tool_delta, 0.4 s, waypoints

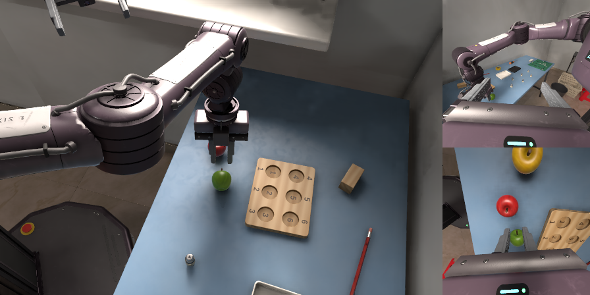R -4 732 476, -1 98 -19, 100 0 -3, 26. L -239 447 594, 38 20 -90, -92 2 -38, 110. Camera 786, -1 82 57, 100 1 0

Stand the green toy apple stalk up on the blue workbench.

R497500523500494500500 L500500500500500500500
